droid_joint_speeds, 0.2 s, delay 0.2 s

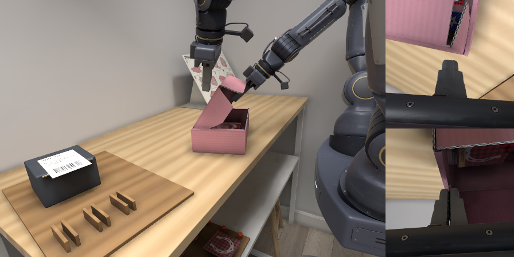R joints 4 5 25 130 -80 24 73, 450 -133 118, 70 12 -71, -17 98 0, 2. L joints -13 16 12 90 -15 65 37, 472 90 198, 21 -24 -95, -14 95 -27, 0. Torso joints 436. Base. Camera 227 693 303, 42 -85 -33, -91 -42 -6

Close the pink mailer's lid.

[0.00, -0.01, 0.00, 0.00, 0.00, 0.00, 0.00, 1.00, -0.02, 0.26, 0.08, -0.10, 0.10, -0.03, 0.08, 1.00, 0.000, 0.000, 0.000, 0.00]
